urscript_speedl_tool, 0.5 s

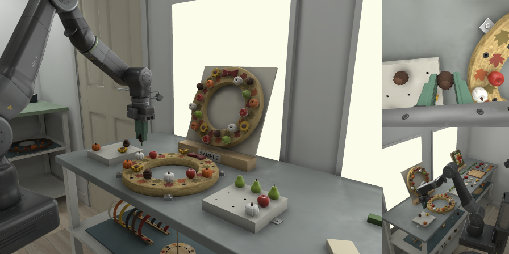R -189 297 1082, 0 100 0, 73 0 -69, 26. Base. Camera 384, 0 23 97, 100 0 0

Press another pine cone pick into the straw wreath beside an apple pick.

speedl(in_tool([0.037, 0.154, 0.005, 0.00, 0.00, 0.00]), a=5)
rq_move(219)
set_base([0.000, 0.000, 0.000])
